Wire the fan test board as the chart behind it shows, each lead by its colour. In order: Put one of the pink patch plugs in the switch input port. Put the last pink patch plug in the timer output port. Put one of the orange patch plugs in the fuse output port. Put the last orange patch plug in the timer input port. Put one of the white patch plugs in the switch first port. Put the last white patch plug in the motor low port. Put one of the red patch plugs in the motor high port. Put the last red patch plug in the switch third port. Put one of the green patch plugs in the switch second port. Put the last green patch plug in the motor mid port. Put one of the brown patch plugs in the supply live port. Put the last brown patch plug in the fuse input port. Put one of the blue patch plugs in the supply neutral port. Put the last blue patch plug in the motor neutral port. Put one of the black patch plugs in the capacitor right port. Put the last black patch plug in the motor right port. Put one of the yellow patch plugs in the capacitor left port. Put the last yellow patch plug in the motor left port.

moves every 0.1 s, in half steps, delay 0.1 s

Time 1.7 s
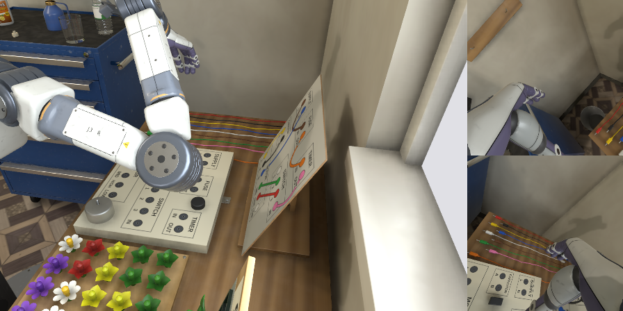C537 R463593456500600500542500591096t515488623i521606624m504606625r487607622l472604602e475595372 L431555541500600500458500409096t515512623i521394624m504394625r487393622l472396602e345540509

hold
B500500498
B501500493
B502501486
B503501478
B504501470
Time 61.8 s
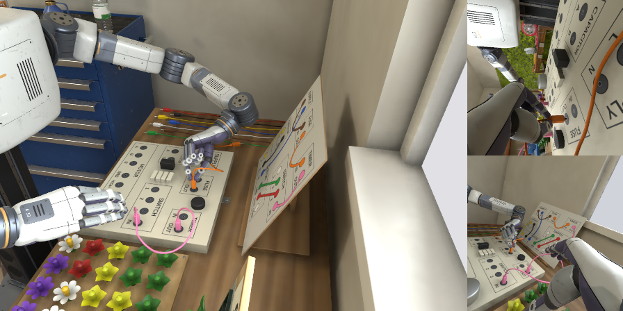C537 R437619363523583552583456534096t515488623i521606624m504606625r487607622l472604602e331617314 L477648427489568427599517501000t513460623i516444625m507456566r490459559l479460554e457612520

L503522499i503519492m500500497l500499498
L504524500m500499498r500499498
Lt505485494l500499499
L504516500
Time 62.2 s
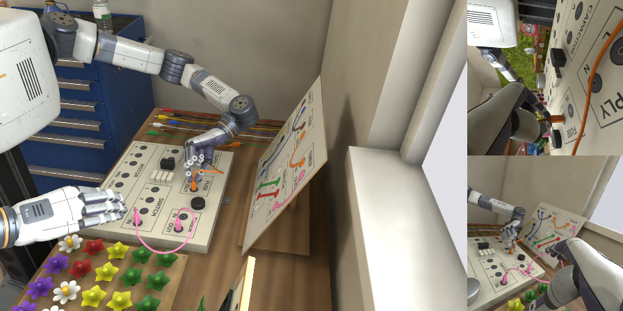C537 R437619363523583552583456534096t515488623i521606624m504606625r487607622l472604602e331617315 L478650426488567427598517500000t512459623i516443625m507455563r490458557l478459551e457613520

L504518500
L503518499
hold
L500518500e502494501
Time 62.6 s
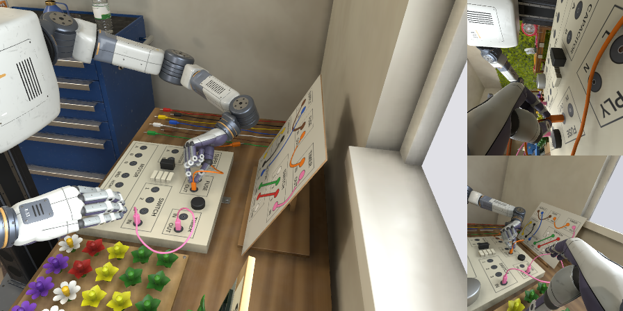C537 R437619363523583552583456534096t515488623i521606624m504606625r487607622l472604602e331617314 L478650426488567427598517500000t512459623i516443625m507455563r490458556l478458551e457613519

Le502494501
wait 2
Lt504487495i503517493
L500514500t504497499i502507497m500501504r500502502l501502503
L499510502t503508501i500496499m500503506r500501505l501502506
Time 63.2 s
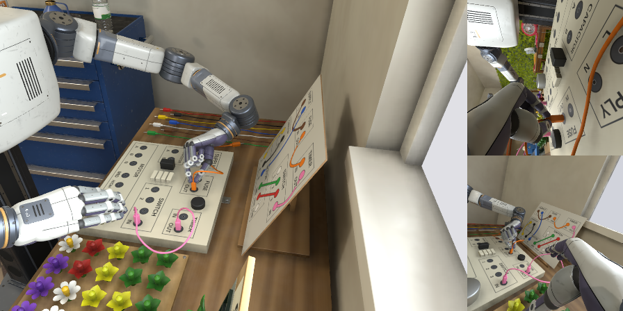C537 R437619363523583552583456534096t515488623i521606624m504606625r487607622l472604602e331617315 L478650426489567427598517501000t512459623i516443625m507455563r490458556l478458551e457612520

L501502503t503510501i499494500m500501506r500501509l501502507
L502488505503500499500t503515502i498489501
L502466508505500498500i499491501m500500502l500501503
L503448515514496496500t501505500i500495500m499500502
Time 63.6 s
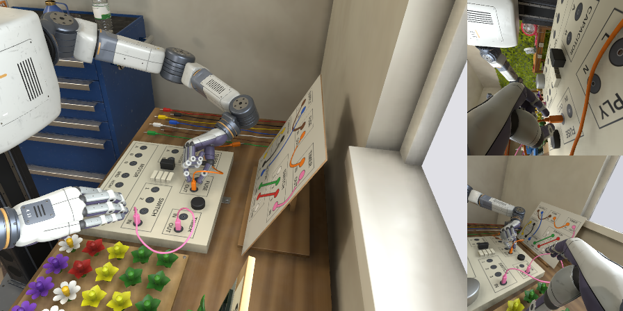C537 R437619363523583552583456534096t515488623i521606624m504606625r487607622l472604602e331617315 L478649427489568428598517501008t515469624i515437625m507457570r490460564l479461558e457612520

L506440526523490497500t500500499i501500500m499500502l500500501
L513436542531482497500t500499500i500502500m500500502
L522438558539474496500m500500502
L533448576548464497500m500500502e497432546
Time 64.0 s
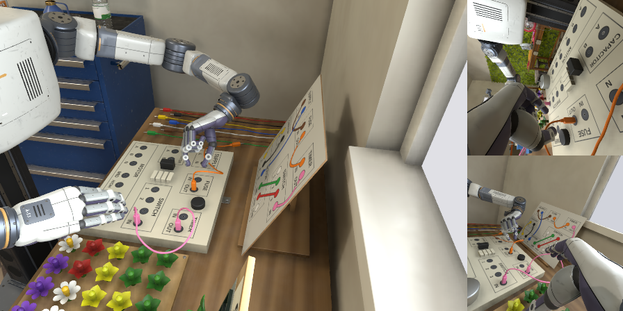C537 R437619363523583552583456534096t515488623i521606624m504606625r487607622l472604602e331617315 L479638432495578438599514510014t515474624i516432626m506457572r490459566l478461560e458604525

L538466588551458499500m500499502e493436544
L540486589549460502500e491450536
L537502578541466505500
L528508557529476505500
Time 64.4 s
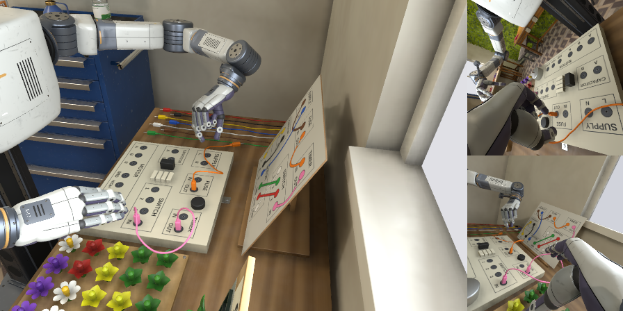C537 R437619363523583552583456534096t515488623i521606624m504606625r487607622l472604602e331617315 L487631450508594468592505539014t515474624i515433626m506456574r490459566l479461560e457592534

L520508539520484505500
L508506518511492501500
hold
hold
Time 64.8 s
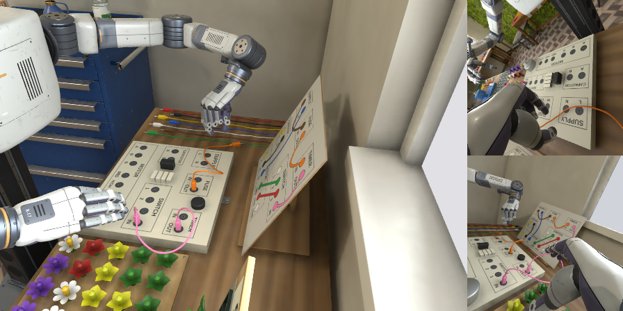C537 R437619363523583552583456534096t515488623i521606624m504606625r487607622l472604602e331617315 L491633460509598484586500551014t515474624i515433626m506456575r490459566l479461560e456589535

hold
L501496503504508497500
L501488507507516492500
L499478513513530485500
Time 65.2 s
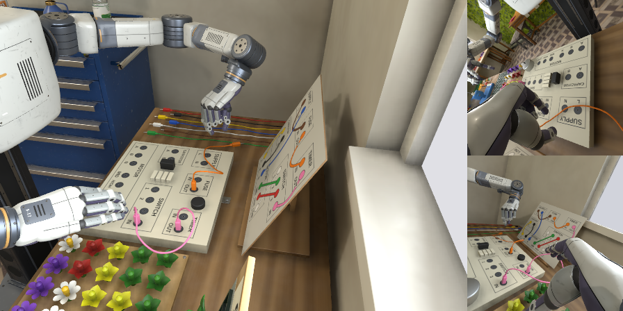C537 R437619363523583552583456534096t515488623i521606624m504606625r487607622l472604602e331617315 L492632460510598486588498548014t515474624i515433626m506456575r490459566l479461560e457589535

L499470522519544479500
L499466534525558475500
Re500502500 L501470544529568473500e507456488
L502482549532574472500e499436497
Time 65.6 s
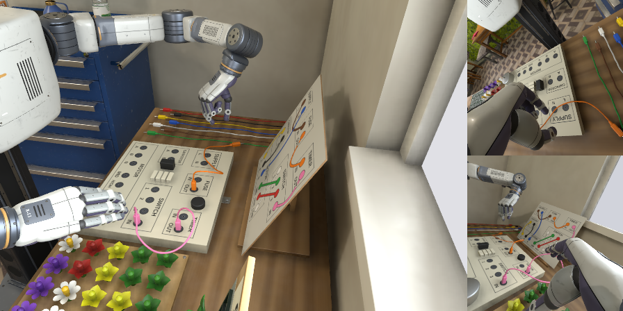C537 R437619363523583552583456534096t515488623i521606624m504606625r487607622l472604602e331617315 L492626466522597494597479515014t515474624i515433626m506456575r490459566l479461560e458585532

Re500500500 L501496551533574477500e496426500
L501512551538574482500e495428497
L501528544538576485500e497440489
L500546532540574490500e502462480
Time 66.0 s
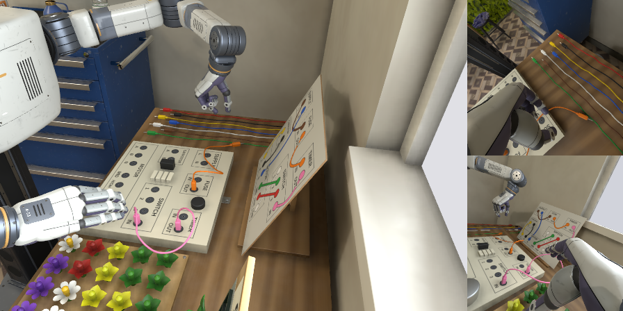C537 R437619363523583552583456534096t515488623i521606624m504606625r487607622l472604602e331616315 L493626476536593501585467459014t515474624i515433626m506456575r490459566l479461560e458571532

L501556526541574493500e507484474
L501562519543570497500e513500468
L502568517543566497500e515510465
L504568514539554496500e516522468
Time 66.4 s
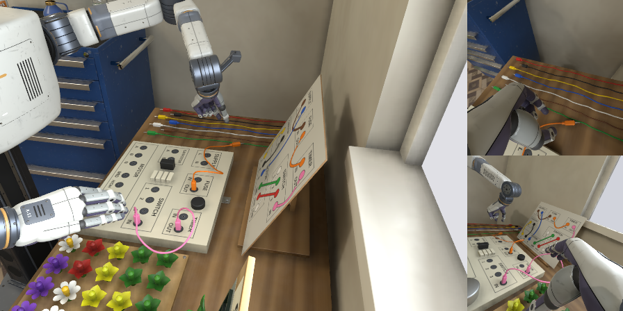C537 R437619363523583552583456534096t515488623i521606624m504606625r487607622l472604602e331617315 L493638482543590508550483415014t515474624i515433626m506456575r490459566l479461560e459566528

L508566511530540496500e515526469
L511562509521524496500e513526473
L510552506510512494500
L509538505505504496500
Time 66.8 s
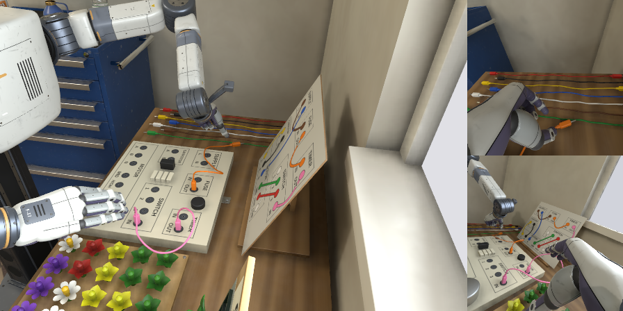C537 R437619363523583552583456534096t515488623i521606624m504606625r487607622l472604602e331617315 L496651484548587513527500404014t515474624i515433626m506456575r490459566l479461560e462571521

L506524501
L504512500501500498500
hold
hold
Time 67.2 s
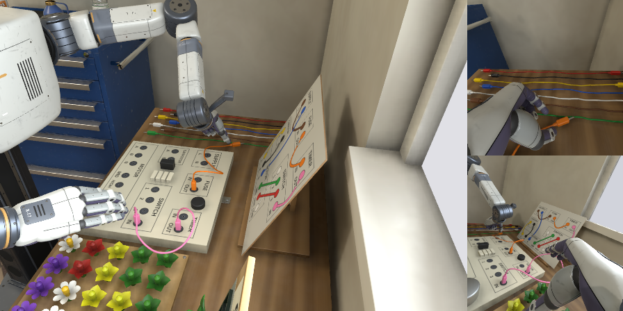C537 R437619363523583552583456534096t515488623i521606624m504606625r487607622l472604602e331617315 L497655485550585514526501403014t515474624i515433626m506456575r490459566l479461560e463574519

hold
L503504502500498496500
L511510501501496489500
L519518504504496484500
L525524505505494482500
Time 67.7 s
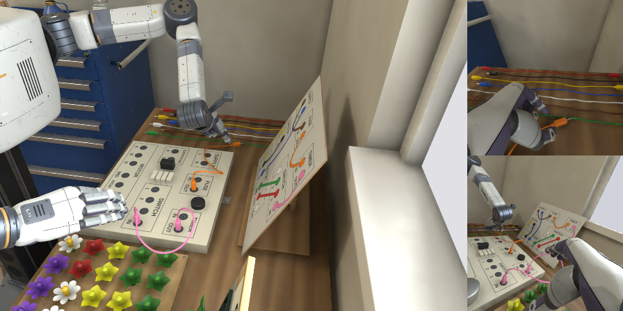C537 R437619363523583552583456534096t515488623i521606624m504606625r487607622l472604602e331617315 L498656485554583515527500404014t515474624i515433626m506456575r490459566l479461560e463575519

L520526505503496486500
L514522503501498489500
L506516501
L502512501t499495500i500505500
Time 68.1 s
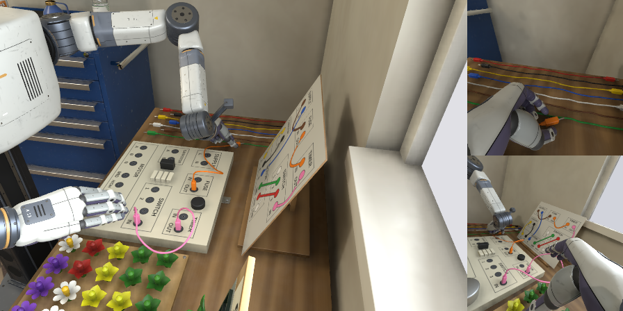C537 R437619363523583552583456534096t515488623i521606624m504606625r487607622l472604602e331617315 L502661486561577519530500404014t515474624i515433626m506456575r490459566l479461560e464579515

L500508500t500495500
L500506500t500495500i500506500
Lt500495500i501506500
L501504498t500495500i501507500
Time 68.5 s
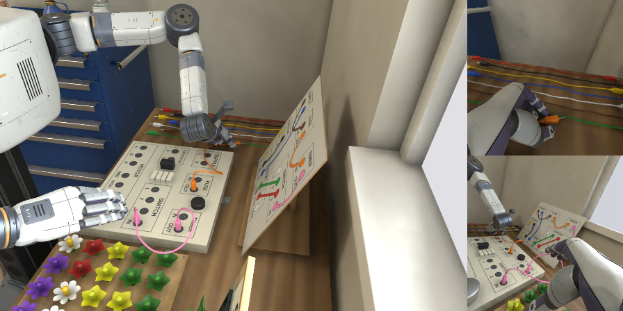C537 R437619363523583552583456534096t515488623i521606624m504606625r487607622l472604602e331617315 L502662486561577519530500404007t515468625i515437626m506456575r490459566l479461560e464580515

L501506498t500495500i501508499
Lt500495500i501508499
Lt500497499i501508498
Lt501488496i502516495m500500498r500500498l500500498
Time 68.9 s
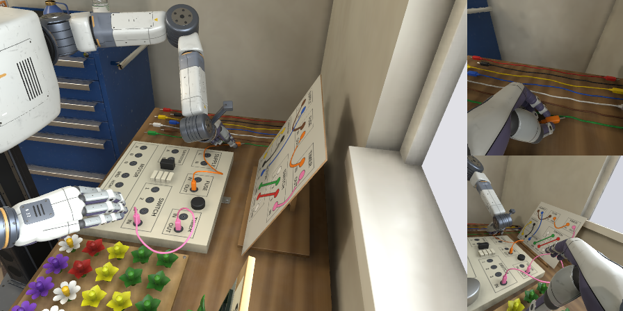C537 R437619363523583552583456534096t515488623i521606624m504606625r487607622l472604602e331617315 L502662486561577519530500405001t515465625i516441627m506456575r490459566l479461560e464580515

L503504499t502480493i504524491m500500497r500500497l501500497
Lt502478492i504525490m500500497
L501502498t503471487i506532484m500500497r500500497l501499497
L501496498499500502500t504469486i507534483m500500497r500500497
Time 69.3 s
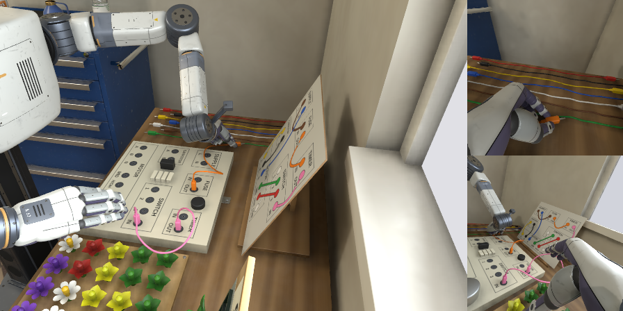C537 R437619363523583552583456534096t515488623i521606624m504606625r487607622l472604602e331617315 L502662486561577519530500404000t515463625i516442627m506456572r490459563l479461557e464580515

L497482498496500507500t504469485i507534482m500500497l500500498
L490462497495498513500m500500497r500500497l500500498
L483440490489496519500
L478424478480494523500m500500497r500499497l500499498
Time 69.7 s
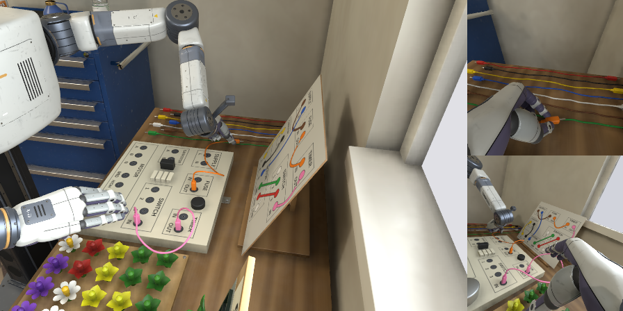C537 R437619363523583552583456534096t515488623i521606624m504606625r487607622l472604602e331617315 L501657485556581517530499405000t514463624i516443626m506456568r490460559l479460554e464577517

L474414460469488526500e486450529
L473410441458480529500m500500497l500499498
L472414423449472529500m500500497r499499499
L471424408443464528500
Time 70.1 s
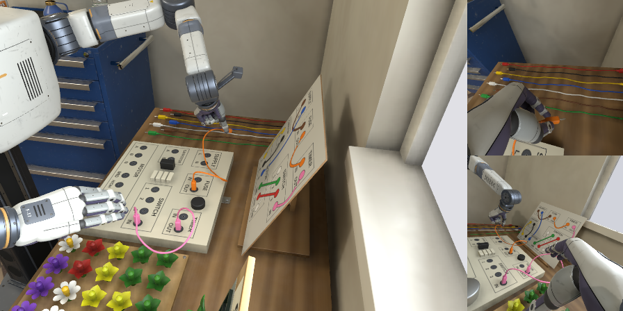C537 R437619363523583552583456534096t515488623i521606624m504606625r487607622l472604602e331617315 L495640476539592501541484410000t514463624i516443626m507456565r490459557l478459552e461568522

L472440399441460527500
L469454391443456528500m500499499r500499499l500499500e503502490
L468468386444454530500
L467476383446452534500
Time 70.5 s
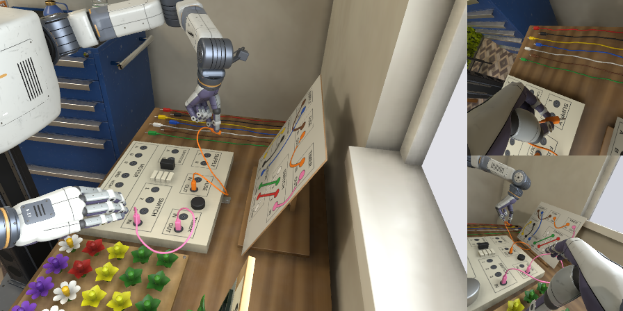C537 R437619363523583552583456534096t515488623i521606624m504606625r487607622l472604602e331617315 L488628454524593473569463437000t514463624i516443626m507455563r490458556l478458551e461567523

L465482382447452537500e510538487
L465482382448452540500e509536484
L465478379451450543500e507540488
L465474382453450547500e507548488
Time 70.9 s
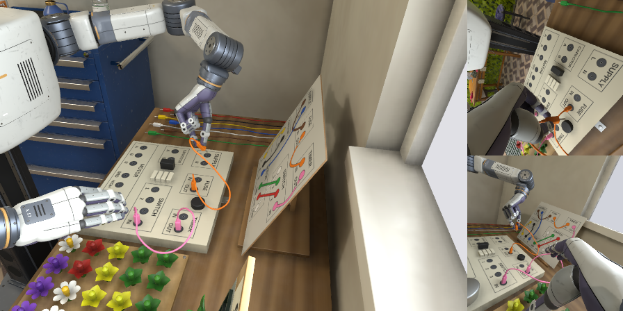C537 R437619363523583552583456534096t515488623i521606624m504606625r487607622l472604602e331617314 L480623429515583447592469477000t514463624i516443626m507455562r490457556l478458551e462573519

L469478391457454545500e506552490
L474494407463460541500e503556490
L478520428472470533500e501560489
L485552453480480523500e498558495
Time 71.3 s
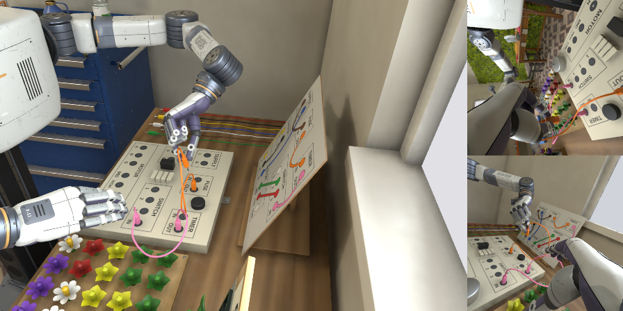C537 R437619363523583552583456534096t515488623i521606624m504606625r487607622l472604602e331617315 L474619408510570430599497512000t514463624i516443626m507455562r490457556l478458551e464582517

L492576473489488512500e497558494
L497592489e496552495
L499590497e495548493
L499578502e495542493
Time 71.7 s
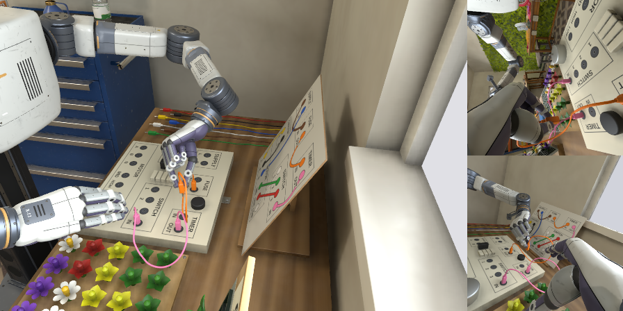C537 R437619363523583552583456534096t515488623i521606624m504606625r487607622l472604602e331617315 L473635403510566426598505519000t514463624i516443626m507455562r490457556l478458551e463593515

L500554500e496528495
L498536499500500500500e497516496
L500518500e499508497
L500508500e499500502
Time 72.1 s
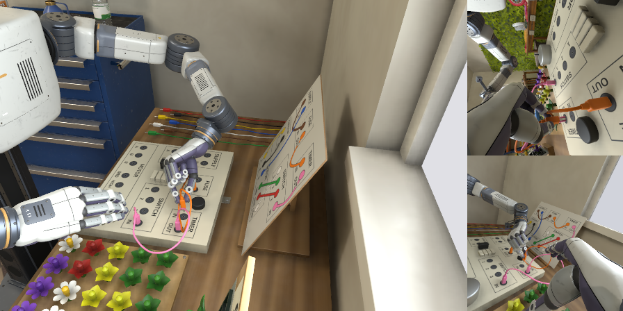C537 R437619363523583552583456534096t515488623i521606624m504606625r487607622l472604602e331617315 L473645403510566426598506519000t514463624i516443626m507455562r490457556l478458551e462600514

hold
hold
hold
L500504500498500508500
L500510500495500513500e493532496
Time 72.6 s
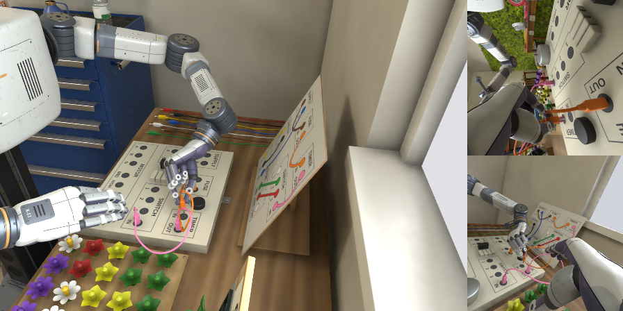C537 R437619363523583552583456534096t515488623i521606624m504606625r487607622l472604602e331617315 L473645403510566426598505519000t514463624i516443626m507455562r490457556l478458551e462600514

L500512500496502511500e492536493
L502510501e494522499
L500506500e497512496
L500508500e498508499
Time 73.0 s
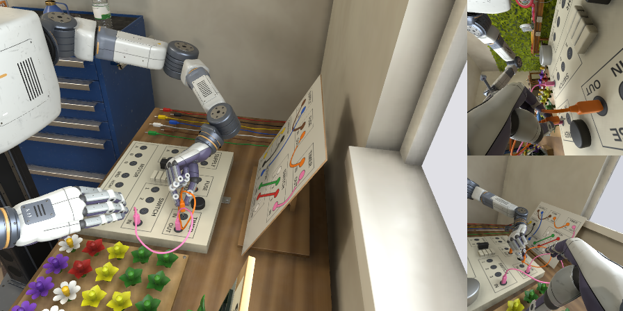C537 R437619363523583552583456534096t515488623i521606624m504606625r487607622l472604602e331617315 L473647403505565424598512518000t514463624i516443626m507455562r490457556l478458551e461605513

L498510499e498506499
L500512500
hold
hold
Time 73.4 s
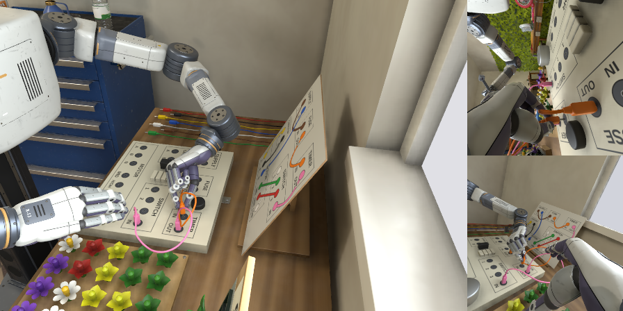C537 R437619363523583552583456534096t515488623i521606624m504606625r487607622l472604602e331617315 L472649403505565424598512518000t514463624i516443626m507455562r490457556l478458551e461606513

hold
L500506500499500502500
L500512500500500504500
L502514501500500509500
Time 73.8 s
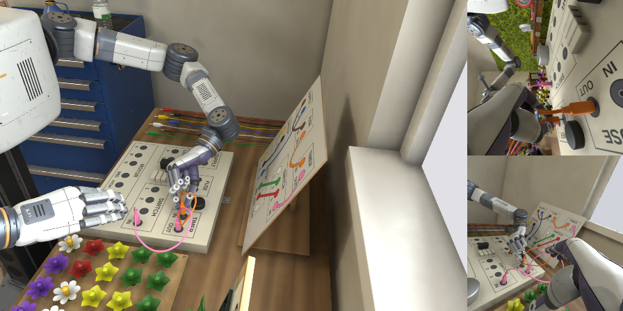C537 R437619363523583552583456534096t515488623i521606624m504606625r487607622l472604602e331617315 L472649403505565424598513518000t514463624i516443626m507455562r490457556l478458551e461607513

L503516499497500514500
L504514500497498517500e491534488
L503516499497498517500
L503514499499500511500
